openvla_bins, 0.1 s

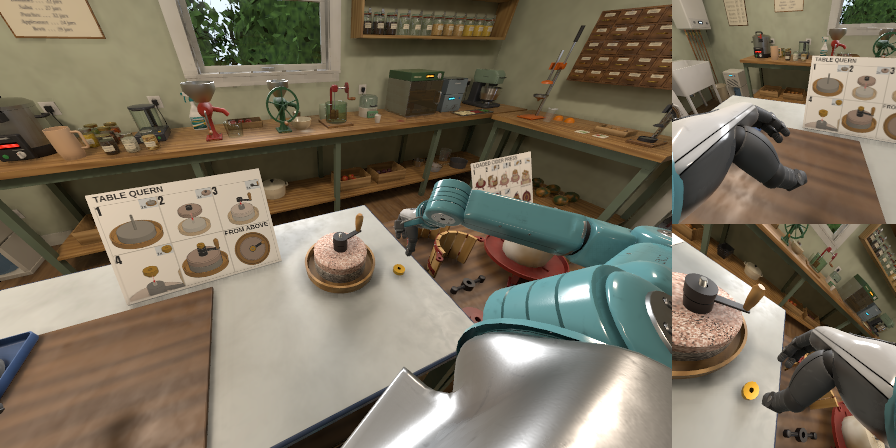R 190 51 621, 0 79 61, -3 -61 79, 52, tips 15 13 124, 24 80 125, 6 80 125. L -466 221 295, 35 27 89, 83 34 -43, 58, tips 15 -10 125, 24 -83 126, 6 -83 125. Base. Head -42 38. Camera 555, 0 -79 -62

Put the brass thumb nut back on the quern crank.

129 136 134 128 124 124 139 128 128 128 128 128 128 128 128 128 128 128 128 128 128 128 153 128 128 128 128 128 128 128 128 128 128 128 128 128 128
